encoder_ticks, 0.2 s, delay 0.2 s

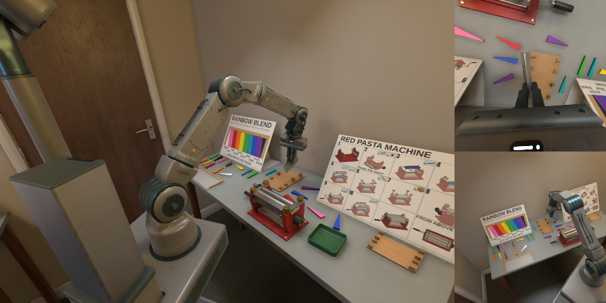R joints 23 43 -11 78 17 63 -25, 590 -280 928, 3 12 -99, 25 96 13, 8. Torso joints 491. Base. Camera -308 -415 1371, 82 42 -38, 41 -91 -13
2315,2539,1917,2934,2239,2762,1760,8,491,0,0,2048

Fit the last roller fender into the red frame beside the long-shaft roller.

2325,2402,1852,3181,2392,2618,2039,0,491,0,0,2048
